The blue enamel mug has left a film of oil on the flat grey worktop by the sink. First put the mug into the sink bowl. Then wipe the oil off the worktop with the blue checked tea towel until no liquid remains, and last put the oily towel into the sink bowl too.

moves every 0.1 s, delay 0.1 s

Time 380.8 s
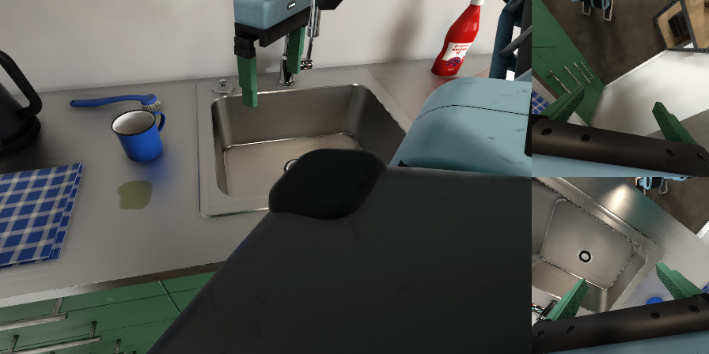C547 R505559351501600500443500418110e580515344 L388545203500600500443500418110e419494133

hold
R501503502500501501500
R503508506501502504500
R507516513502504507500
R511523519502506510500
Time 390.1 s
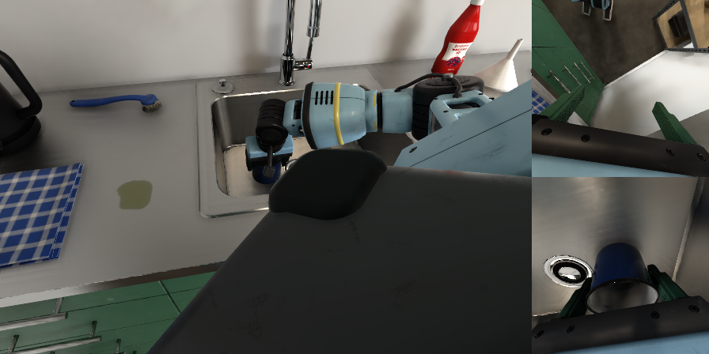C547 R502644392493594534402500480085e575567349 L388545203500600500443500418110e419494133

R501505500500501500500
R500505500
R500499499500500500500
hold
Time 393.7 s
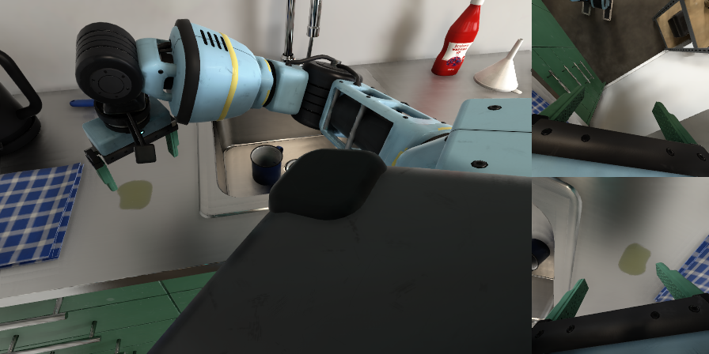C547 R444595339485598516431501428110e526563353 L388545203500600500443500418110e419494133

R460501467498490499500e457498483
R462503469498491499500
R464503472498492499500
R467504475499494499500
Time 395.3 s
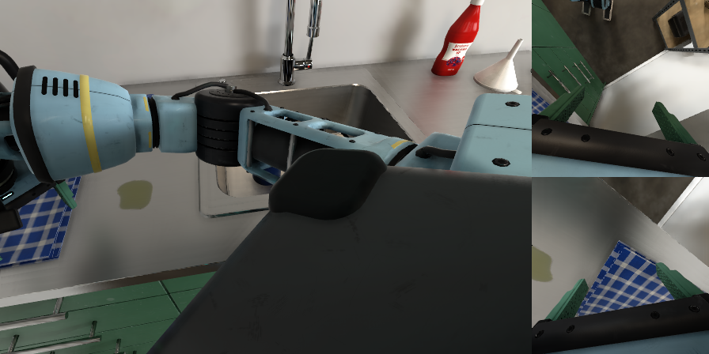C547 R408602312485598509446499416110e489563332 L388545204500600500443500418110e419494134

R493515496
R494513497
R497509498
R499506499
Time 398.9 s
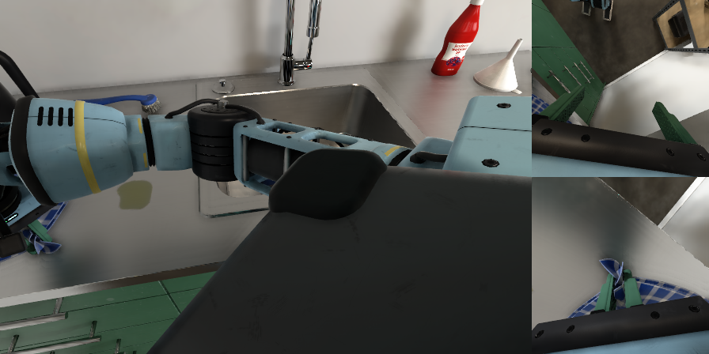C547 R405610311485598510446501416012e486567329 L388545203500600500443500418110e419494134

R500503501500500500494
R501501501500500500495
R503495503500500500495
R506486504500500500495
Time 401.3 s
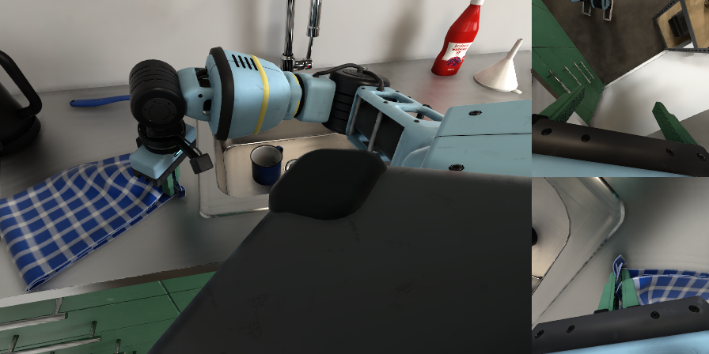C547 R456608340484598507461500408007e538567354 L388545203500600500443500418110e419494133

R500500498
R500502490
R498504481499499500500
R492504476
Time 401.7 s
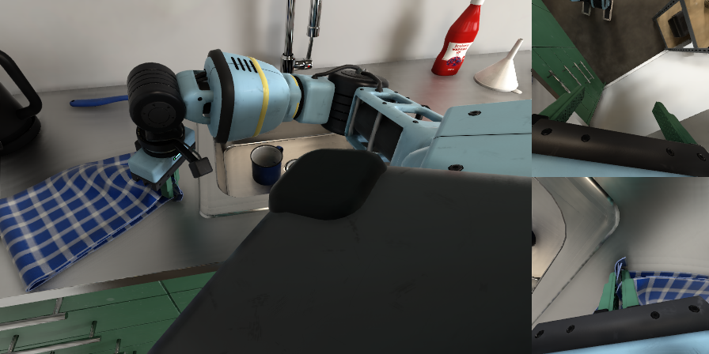C547 R455608337484598507461500408007e538567354 L388545203500600500443500418110e419494133

R484503477
R475504486
R471503498
R474502513
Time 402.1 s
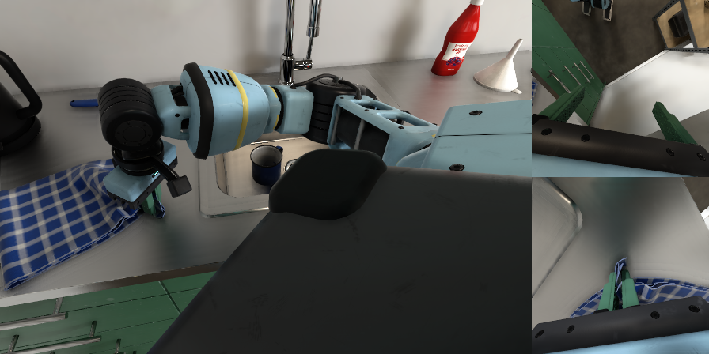C547 R447609329484599506461500408007e529570352 L388545203500600500443500418110e419494134

R483503524
R497503530
R511503528
R523504520
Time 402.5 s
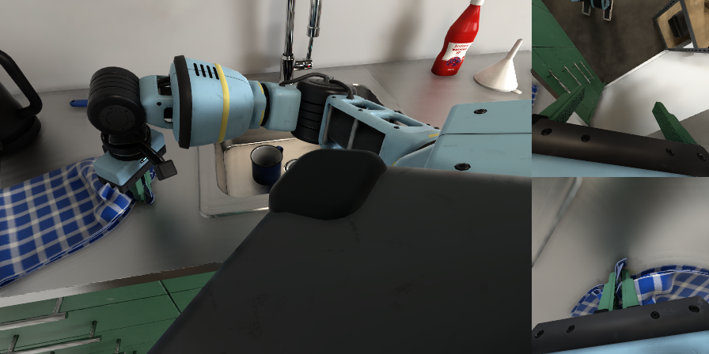C547 R443610339484599506461499408007e525569351 L388545203500600500443500418110e419494134

R529504508
R528504492
R521504480
R509504473
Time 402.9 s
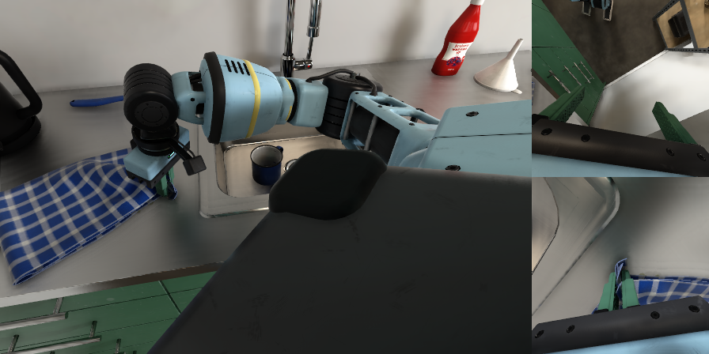C547 R453610339483598507461500408007e535569354 L388545203500600500443500418110e419494133

R495504472
R481504478
R472504490
R471504505
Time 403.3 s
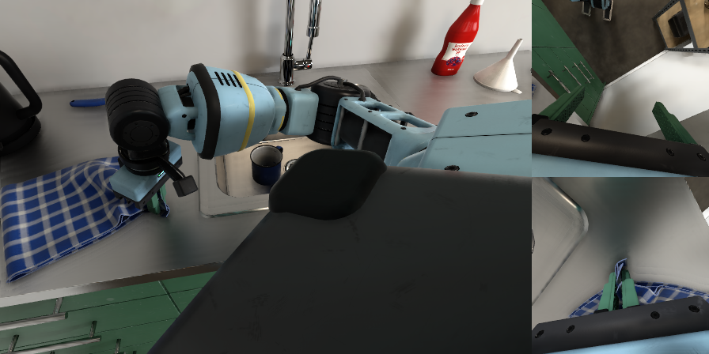C547 R449610330484598507461500408007e531571352 L388545204500600500443500418110e419494134

R477504518
R489504528
R503503531
R518504526
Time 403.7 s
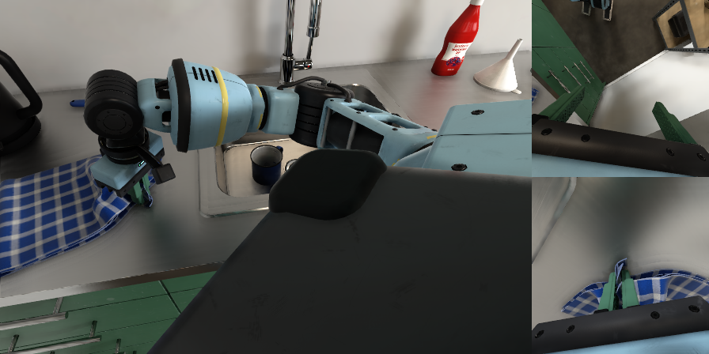C547 R442610337484599506461500408007e524570351 L388545203500600500443500418110e419494134

R527504515
R530504500
R526504487
R515504476
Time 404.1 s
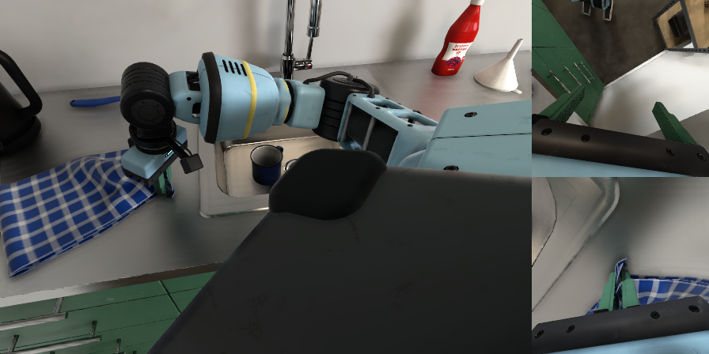C547 R452610340483598506461499408007e534570353 L388545203500600500443500418110e419494134

R503504472
R488504475
R476504483
R471504497
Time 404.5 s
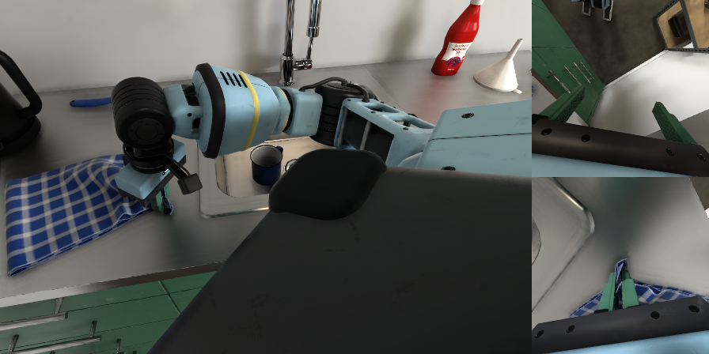C547 R451610330484598507461500408007e532571352 L388545204500600500443500418110e419494134

R473504511
R482504523
R495504530
R510504529
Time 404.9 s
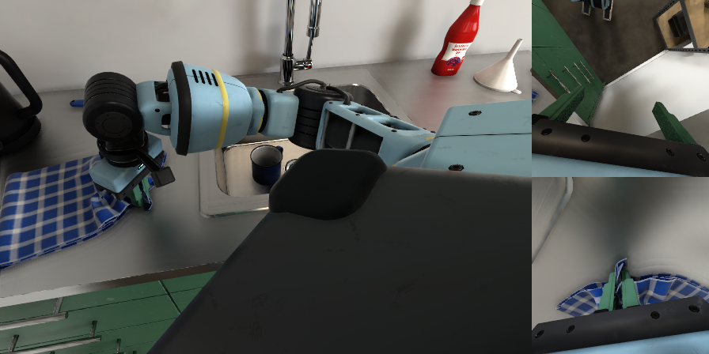C547 R442610335484599506462499408007e524572350 L388545203500600500443500418110e419494134

R520504524
R523504514
R519504507
R511504503
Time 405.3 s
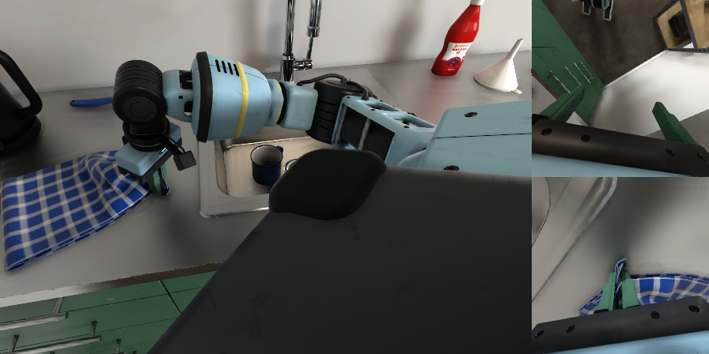C547 R449610343483598506461499408007e532570353 L388545203500600500443500418110e419494134

hold
hold
hold
R503494501500501500500
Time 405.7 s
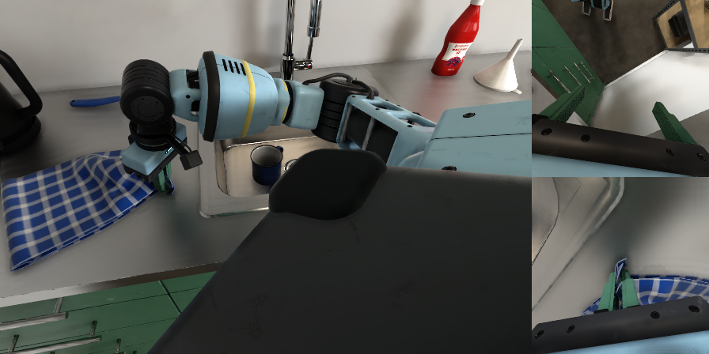C547 R450610343483598506461499408007e534570353 L388545204500600500443500418110e419494134

R506486502501503500500
R508473503501505500500
R509462503501507501500
R511454504502508502500
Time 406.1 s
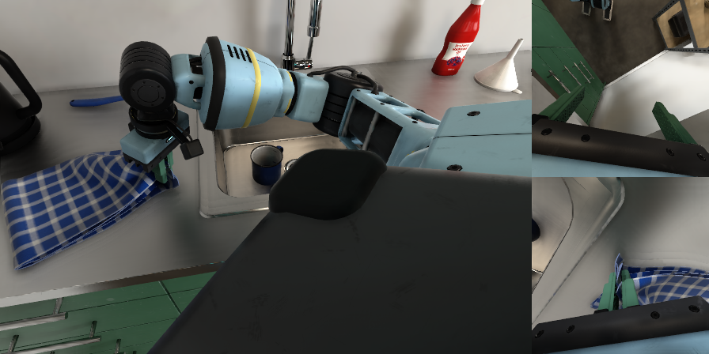C547 R453601344483598508456500410007e535568354 L388545203500600500443500418110e419494133

R514452504502509501500e506474507
R519452506501510501500e513463508
R523453509501511502500e520462507
R528458512502511502500e526466505
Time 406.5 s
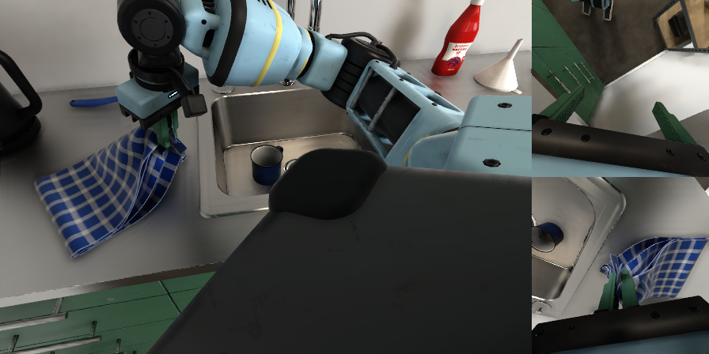C547 R460580347482597513444501417007e538557357 L388545204500600500443500418110e419494134

R532462514502511502500e527473502
R535465515502511502500e532478500
R538467516502511502500e536481498
R541472518502511502500e538488496
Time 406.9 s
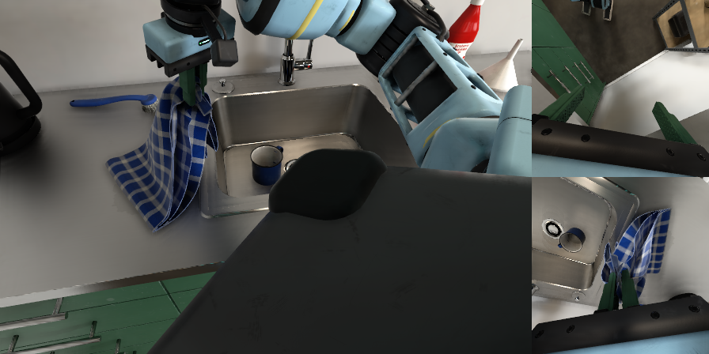C547 R474564353482596520431502428007e551544358 L388545203500600500443500418110e419494133

R543476519502511502500e537491493
R545483519502511501500
R546487519502511501500
R544493518501510502500
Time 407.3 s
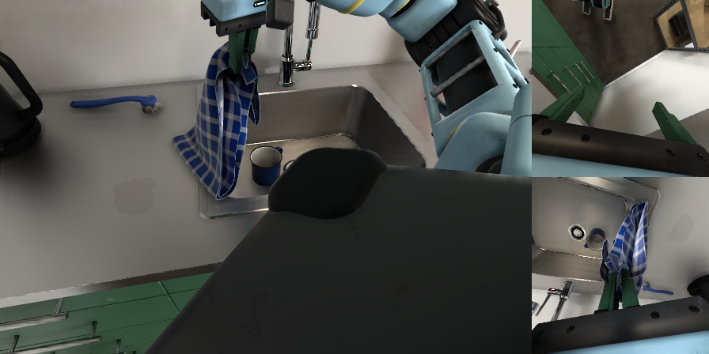C547 R493555361483595526420502440007e567540355 L387546204500600500443500418110e419494134

R539494516502509502500
R529497511501507501500
R519498508501505500500
R509499504
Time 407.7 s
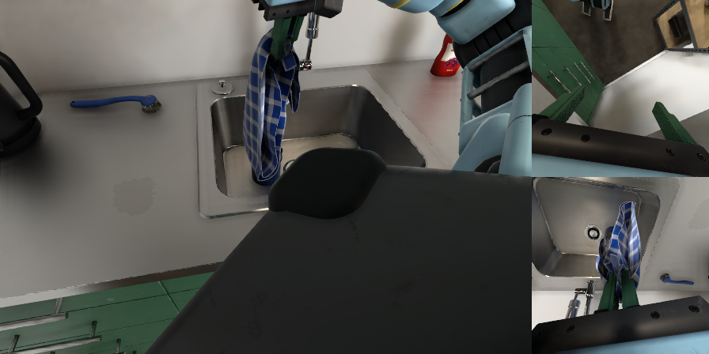C547 R508553367484594529413500450007e583540349 L387546204500600500443500418110e418494134

hold
hold
hold
hold
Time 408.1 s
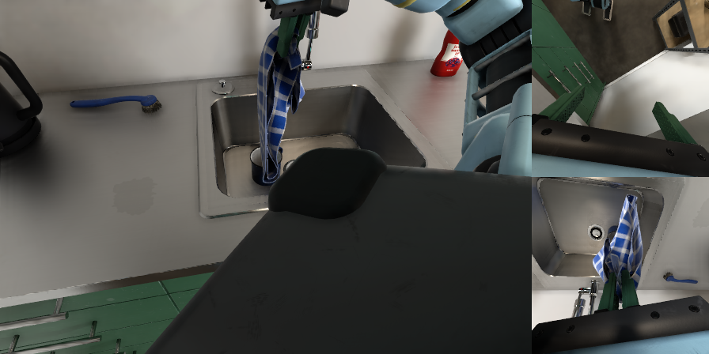C547 R509553368484594530413501451007e585540348 L387546204500600500443500418110e418494134

hold
hold
hold
hold
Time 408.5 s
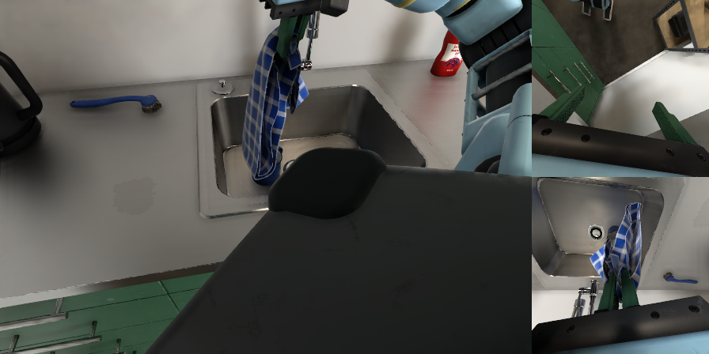C547 R509553368485594530413501451007e585540348 L387546204500600500443500418110e418494134

hold
hold
hold
hold
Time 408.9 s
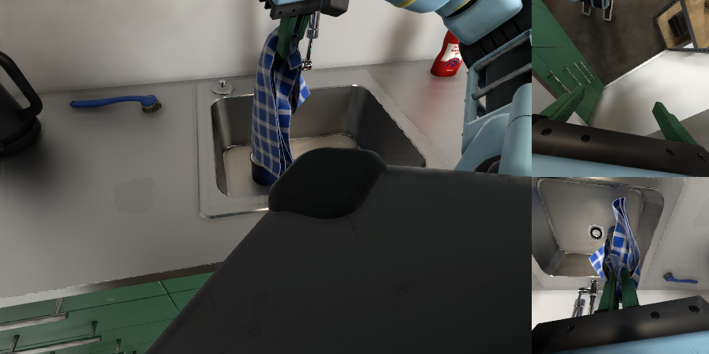C547 R509553368485594530413501451007e585540348 L387546204500600500443500418110e418494134

hold
hold
hold
hold
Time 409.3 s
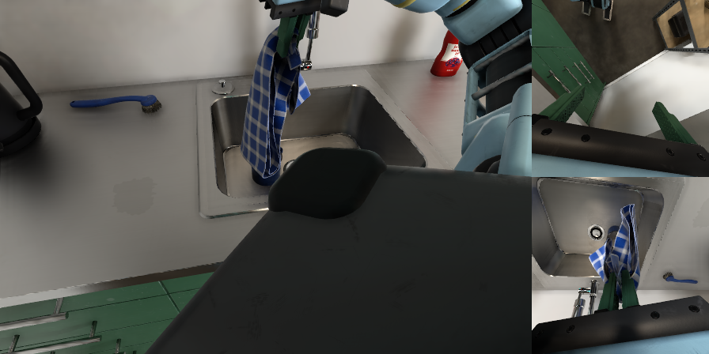C547 R509553368485594530413501451007e585540348 L387546204500600500443500418110e418494134

hold
hold
hold
hold
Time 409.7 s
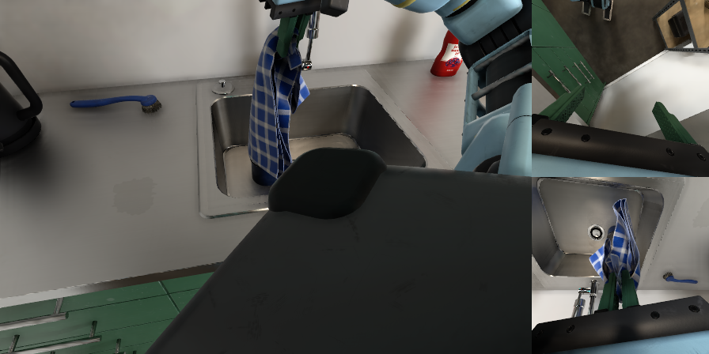C547 R509553368485594530413501451007e585540348 L387546204500600500443500418110e418494134

hold
hold
hold
hold
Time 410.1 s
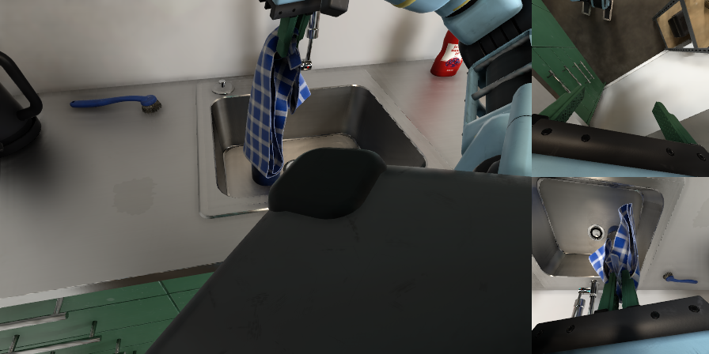C547 R509553368485594530413501451007e585540348 L387546204500600500443500418110e418494134

hold
hold
hold
hold
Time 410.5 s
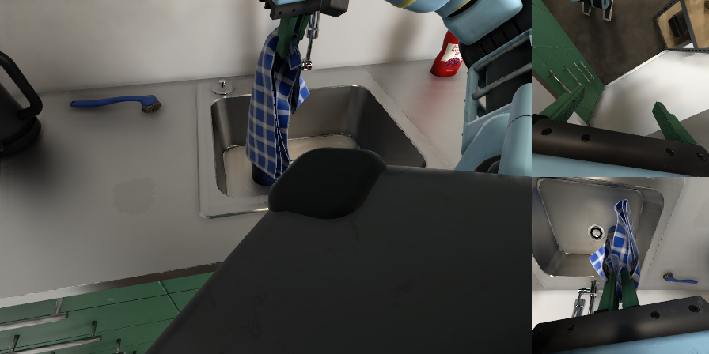C547 R509553368485594530413501451007e585540348 L387546204500600500443500418110e418494134

hold
hold
hold
hold
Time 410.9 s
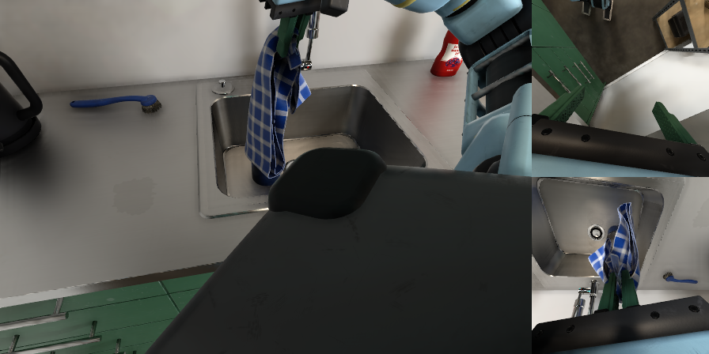C547 R509553368485594530413501451007e585540348 L387546204500600500443500418110e418494134

hold
hold
hold
hold
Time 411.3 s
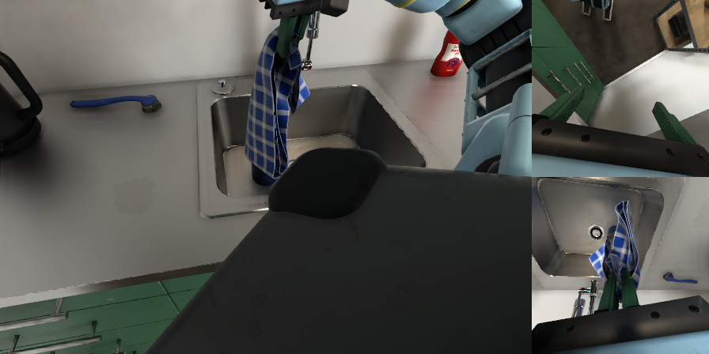C547 R509553368485594530413501451007e585540348 L387546204500600500443500418110e418494134

hold
hold
hold
hold
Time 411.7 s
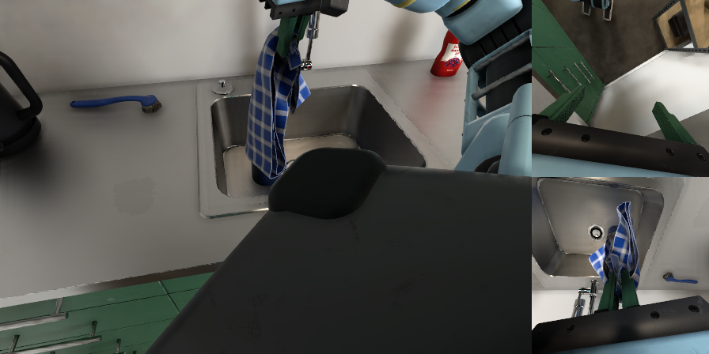C547 R509553368485594530413501451007e585540348 L387546204500600500443500418110e418494134

hold
hold
hold
hold
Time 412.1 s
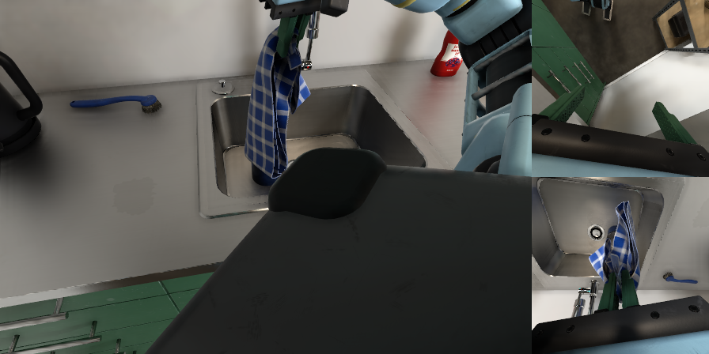C547 R509553368485594530413501451007e585540348 L387546204500600500443500418110e418494134

hold
R508501502500502501500
R517502504499504500500
R529503507498507500500e522503487
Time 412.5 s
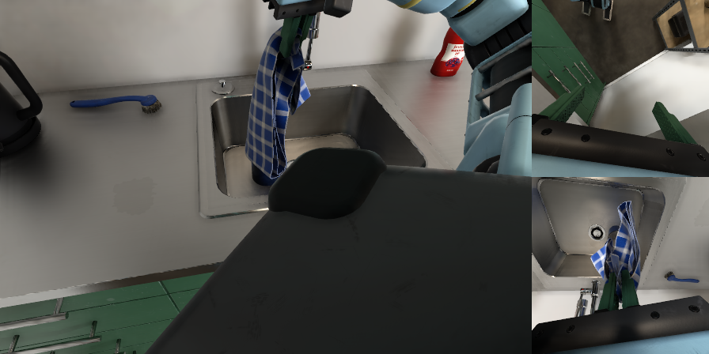C547 R512553369485594530412501453007e586540348 L387546204500600500443500418110e419494134

R539505510498509500500e529504482
R546508511498510500500
R547511512497511500500
R545520513497510499500
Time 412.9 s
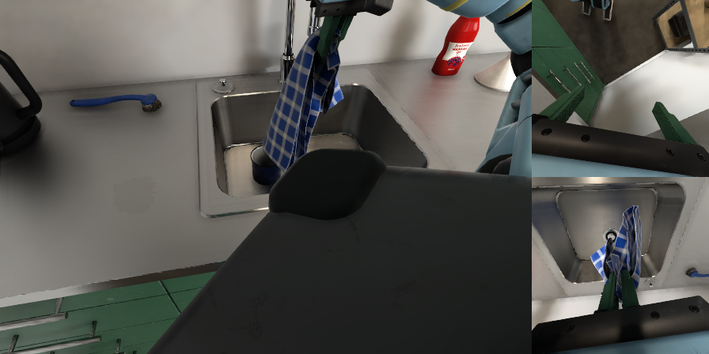C547 R529555373489595529406499465007e598541339 L388545203500600500443500418110e419494133

R538528514497509499500
R530538514497507499500e521502477
R521544513498505499500e514502483
R513547512498504499500e509501489
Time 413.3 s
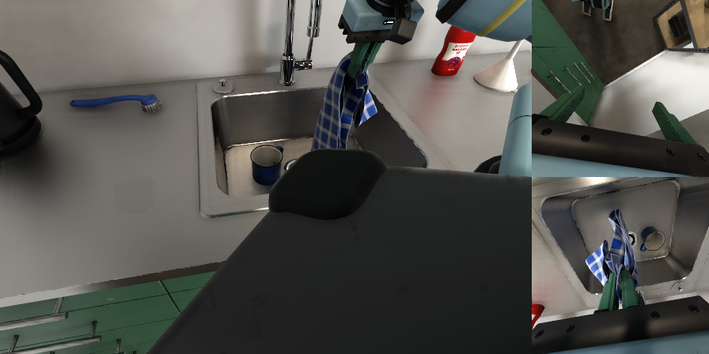C547 R545569379493597525403499476007e610541328 L388545204500600500443500418110e419494134

R509549511498503499500e505501494
R506548511e502500497
R504549510499501500500e500500500
R503549510499502500500e497501504
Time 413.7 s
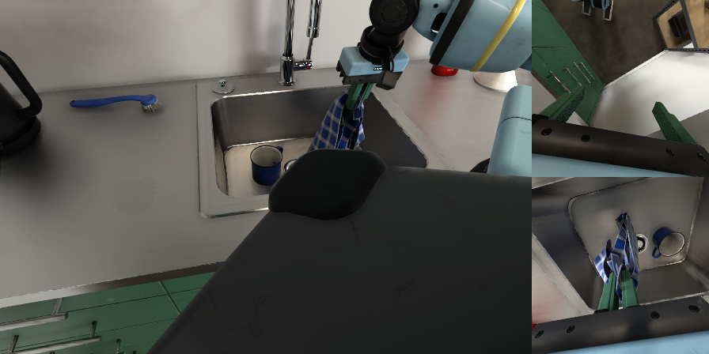C547 R548591384495597522402500480007e613541324 L388545204500600500443500418110e419494133

R502548510499501500500e493501508
R502547509e494502508
R501547508500501500500e491503511
R498546508e488502514
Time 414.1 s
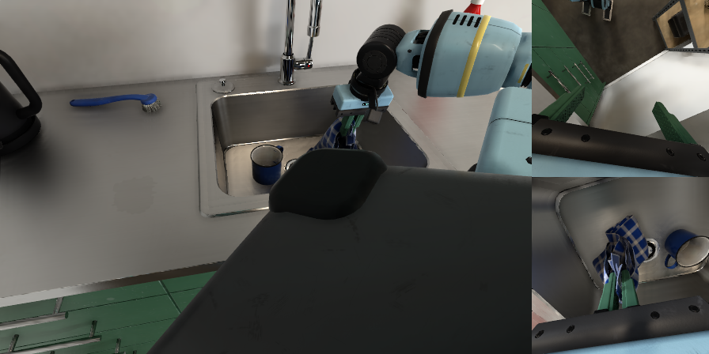C547 R549612388495598521402499481007e611542327 L388545204500600500443500418110e419495134

R499547507e485505516
R498542508e486505515
R499539507
R499529505
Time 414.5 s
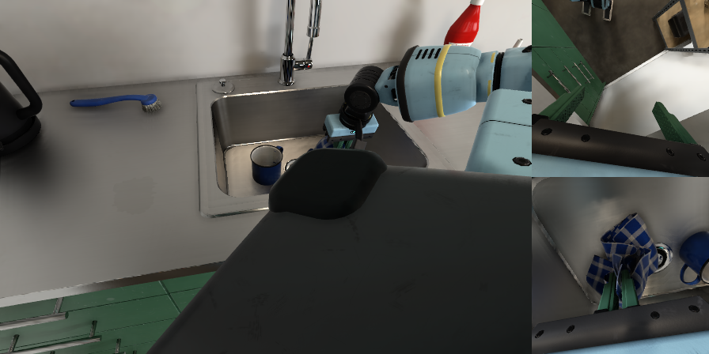C547 R549632391495598520402499481007e605544334 L388545204500600500443500418110e419495134

R500520503
R499509502
hold
hold
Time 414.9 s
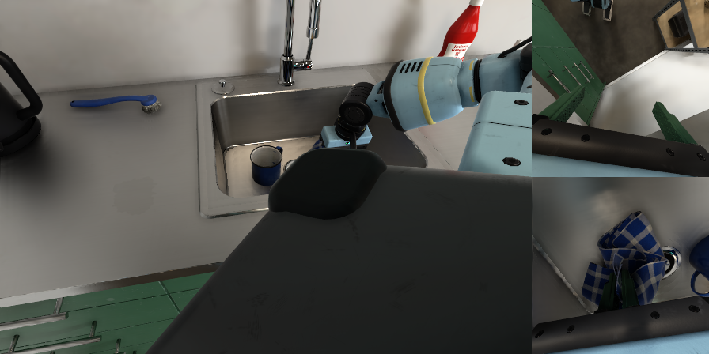C547 R548640392495598520402499481007e600545338 L387545204500600500443500418110e419494134

hold
R500500500500500499540
R500500500500500499540
R500500500500500500540
